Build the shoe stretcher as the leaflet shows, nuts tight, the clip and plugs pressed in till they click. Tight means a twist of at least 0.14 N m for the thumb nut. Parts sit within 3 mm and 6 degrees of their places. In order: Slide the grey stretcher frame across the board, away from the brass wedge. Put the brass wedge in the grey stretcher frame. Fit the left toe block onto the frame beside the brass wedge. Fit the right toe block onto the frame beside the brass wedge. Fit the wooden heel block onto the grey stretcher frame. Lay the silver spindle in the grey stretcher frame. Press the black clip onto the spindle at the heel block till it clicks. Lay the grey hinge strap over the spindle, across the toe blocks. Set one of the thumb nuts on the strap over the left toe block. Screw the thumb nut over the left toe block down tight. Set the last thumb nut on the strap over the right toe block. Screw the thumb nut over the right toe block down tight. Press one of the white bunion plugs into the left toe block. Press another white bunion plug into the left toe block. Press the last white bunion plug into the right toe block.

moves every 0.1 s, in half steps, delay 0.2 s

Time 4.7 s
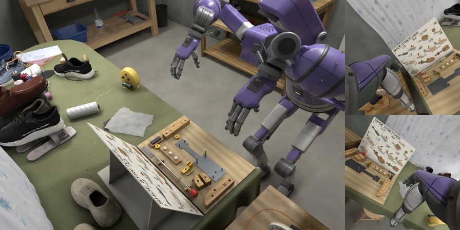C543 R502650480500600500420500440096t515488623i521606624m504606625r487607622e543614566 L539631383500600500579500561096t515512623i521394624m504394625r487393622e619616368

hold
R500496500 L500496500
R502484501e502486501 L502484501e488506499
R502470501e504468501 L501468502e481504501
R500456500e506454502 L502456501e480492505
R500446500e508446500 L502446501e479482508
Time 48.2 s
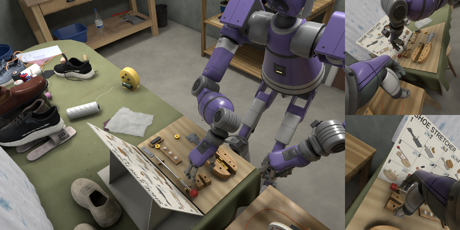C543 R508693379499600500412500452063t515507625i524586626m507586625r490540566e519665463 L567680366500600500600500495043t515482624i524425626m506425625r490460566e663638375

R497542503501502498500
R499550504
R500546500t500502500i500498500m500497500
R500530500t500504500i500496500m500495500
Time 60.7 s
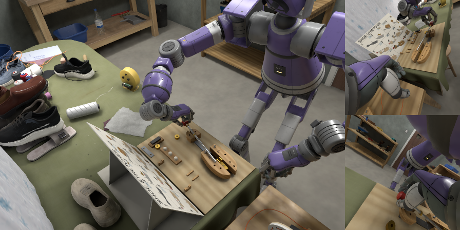C543 R495695447522597514581474552020t516530624i525565625m505566625r490543556e486636490 L567680366500600500600500495043t515482624i524425626m506425625r490460566e663639375

R502498501500488500500
R502498501500490500500
hold
hold
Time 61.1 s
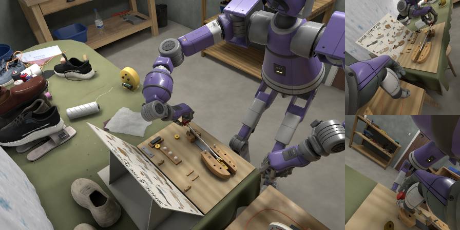C543 R495694447521597515578474558020t515530624i525565625m505566625r490543556e486633489 L567680366500600500600500495043t515482624i524425626m506425625r490460566e663638375

hold
R498502501
R498508501500502500500e499494498
R499528502e501498490
R500546500e506510485
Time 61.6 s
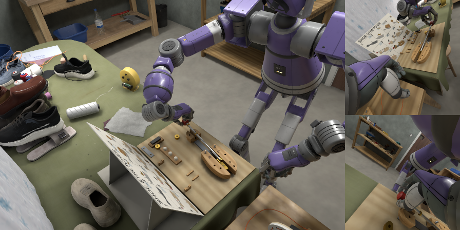C543 R495694448520597516576474559020t515530624i525565625m505566625r490543556e486633488 L567680366500600500600500495043t515482624i524425626m506425625r490460566e663638375

R500550500e509518484
R500540500
R500520500
hold
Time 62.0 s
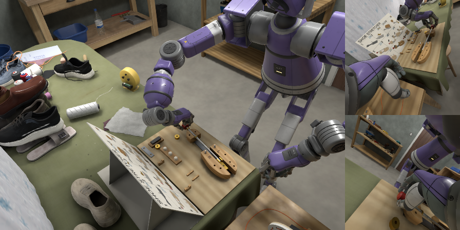C543 R495702448521597516577474558020t514530624i525565625m505566625r490543556e487635486 L567680366500600500600500495043t515482624i524425626m506425625r490460566e663638375

Rt501523492i497487496m501486495r500501499
Rt501521493i497489496m501488495
Rt501516495i498491497m500490496
R500500500t500506499i500497499m499497499r500499501
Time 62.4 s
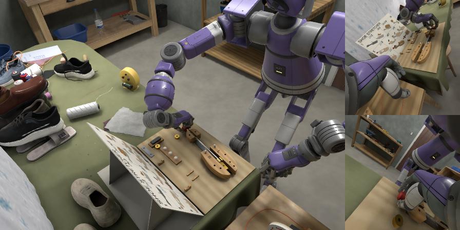C543 R495704448521597515577474558020t514530624i525565625m506566625r490543556e488636485 L567680366500600500600500495043t515482624i524425626m506425625r490460566e663638375

R500498500t500501500i501500500m499500500
R500498500502500501500t500500499i500502500m499501500
Rt500499499i500502500m499502500
Rt500499499i500503500m500502500
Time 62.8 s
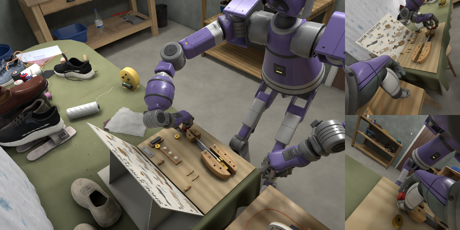C543 R495704448521597515577474559023t514528625i525565625m506567625r490543556e488636485 L567680366500600500600500495043t515482624i524425626m506425625r490460566e663638375

R500498500t501494500i500505500m500506500r500500501
R500488500t501493501i499506501m501506500r500499505
R500476500m501504500r500499505
R500470500i499502500m501501500r500499505
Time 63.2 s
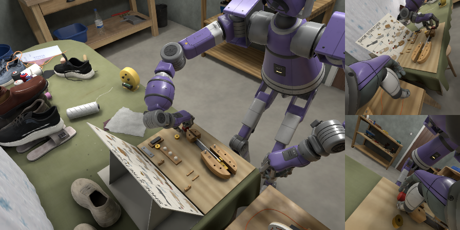C543 R495704448520597516577474558029t514526624i525569625m506570625r490543557e488636485 L567680366500600500600500495043t515482624i524425626m506425625r490460566e663638375

R500472500r500499505
R500482500
R500492500
hold
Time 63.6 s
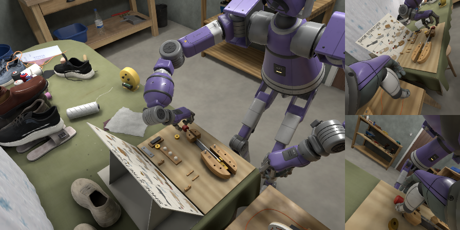C543 R495699448520597516577474558039t514520625i524573625m507574625r490541563e486634487 L567680366500600500600500495043t515482624i524425626m506425625r490460566e663638375

Rr500500501
hold
Rt500497500i499505501m499495498
Rt500488501i497515502m498483487
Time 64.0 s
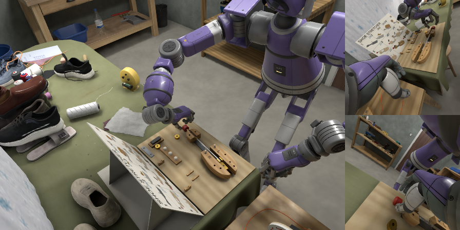C543 R495698448520597516577474558039t514520625i524573625m507574625r490541565e486633487 L567680366500600500600500495043t515482624i524425626m506425625r490460566e663638375

Rt500476500i495525500m499471467
Rt501473498i495526497m500477458
Rt501480497i495517496m501489465
Ri496508498m501497485
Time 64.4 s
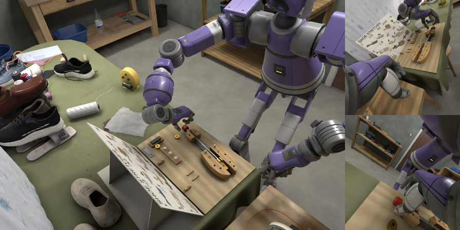C543 R495698448520597516577474558053t514503626i520594627m505549602r490541566e486633487 L567680366500600500600500495043t515482624i524425626m506425625r490460566e663638375

Rm501499494
Rm500500497
R496500499500502500500t500508502i500491502
R485500494497518503500t500514502i500488502
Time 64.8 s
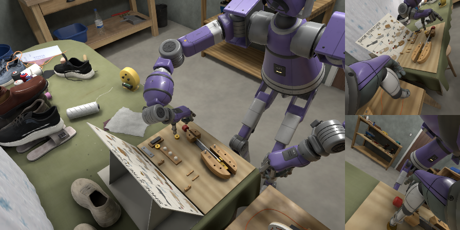C543 R495698448520597516577474558071t515488623i515606623m506543577r490541566e486633487 L567680366500600500600500495043t515482624i524425626m506425625r490460566e663638375

R472498488496538505500t500515499i500488501
R455498483495560509500t500512495i500488494e492492529
R444498479494574513500t500510489i500489489e489490538
R440496476496580515500t501511484i501488483e489490545
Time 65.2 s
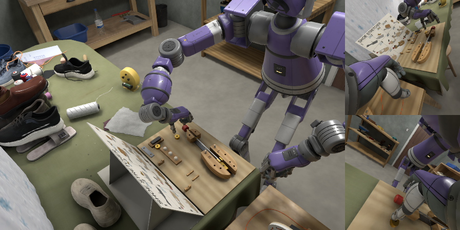C543 R492698446520597512584476548053t515501625i515594626m506543574r490541566e486633489 L567680366500600500600500495043t515482624i524425626m506425625r490460566e663638375

R439496474498584514500t501510487i501490488e490492547
R439496472500584515500t501512492i501490493e491490545
R438498471502584515500t500506499i499500500e494490548
R439496472504584516500t500506498i501495498m500500498r500500499e493488544
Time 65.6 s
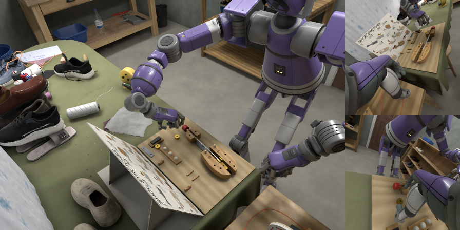C543 R480697441514599500599486497030t517515609i516578609m506543574r490541566e484631496 L567680366500600500600500495043t515482624i524425626m506425625r490460566e663638375

R441498472504582514500t499499500i500497500m501500500r500499500e496488543
R451504475505568510500t500501499i501494499e500492529
R462510481504554507500t500501500m500500501e499496516
R479508488503532505500i500499500
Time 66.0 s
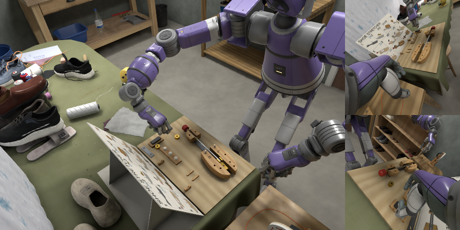C543 R466697435502600498577497437020t516522606i517571607m506543574r490540566e483629506 L567680366500600500600500495043t515482624i524425626m506425625r490460566e663638375

Rt501508498i501493497m500500498r500501498
Rt501501500i500499500m500501500r500501500
Rt501503499i501496499m500500499
R500504500t500498501i499503502m500500501r500500501
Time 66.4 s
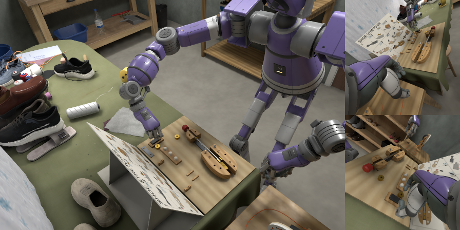C543 R462698433500600500564500423015t517525606i517568607m506543574r490540566e483629507 L567680366500600500600500495043t515482624i524425626m506425625r490460566e663638375

R500522500
R500540500
R501548498i500501500
R501546498t500502500i500497500
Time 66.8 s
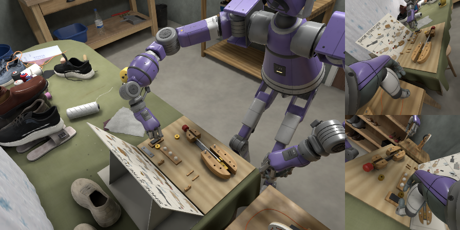C543 R462701433500600500564500423015t517526606i517568608m506544574r490541566e483631506 L567680366500600500600500495043t515482624i524425626m506425625r490460566e663638375

R500530500t501505500i501495500
R502516501
Rt500503500i501495500
Rt500502500i501495500
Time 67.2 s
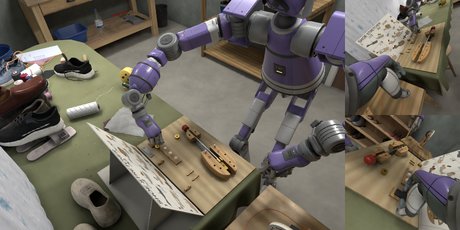C543 R462708432500600500564500423012t517528606i517566608m506544574r490541566e484634503 L567680366500600500600500495043t515482624i524425626m506425625r490460566e663638375

R500500500500498500500i500495500
Rt500498500i500499500
Rt501508496i502491495m500500499r500500499
Rt502518490i504484489m500500497r500500497
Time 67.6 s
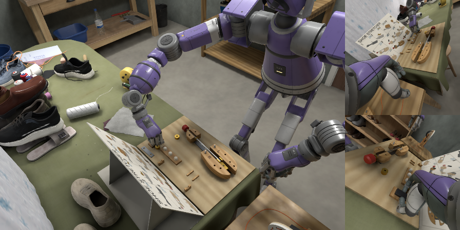C543 R462709432500600500564500423007t518531606i518561608m506544574r490541566e484634503 L567680366500600500600500495043t515482624i524425626m506425625r490460566e663638375

Rt503525486i505479484
R500500500m500500497r500500497
R500498500t503526484i506476483m500500497r500500497
R500486500m500500497
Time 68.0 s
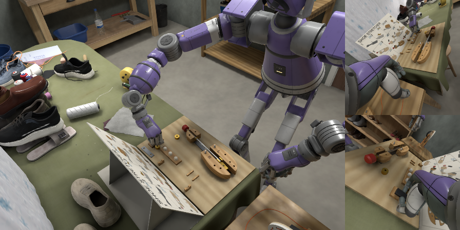C543 R462709432500600500565500424005t518531606i518560608m506544572r490541564e484634503 L567680366500600500600500495043t515482624i524425626m506425625r490460566e663638375

R502470501m500500497r500501497
R518456503498502499500 L500500500
R541454504500504500500m500500497r500501497e492468543
R569468506500506500500e494468555
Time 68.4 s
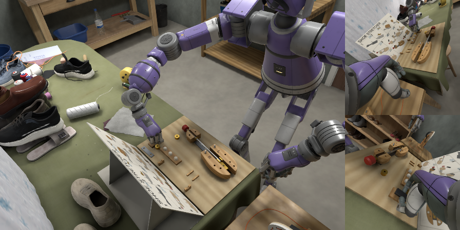C543 R462705433500600500564500424005t519532607i518560608m507544568r490541560e483632506 L567680366500600500600500495043t515482624i524425626m506425625r490460566e663638375

R590484507500506500500m500500497r500501497e500476558
R602494509501506498500e503484553
R602496509501506498500e504488543
R602496509499508498500i506475481m500501499e504486537
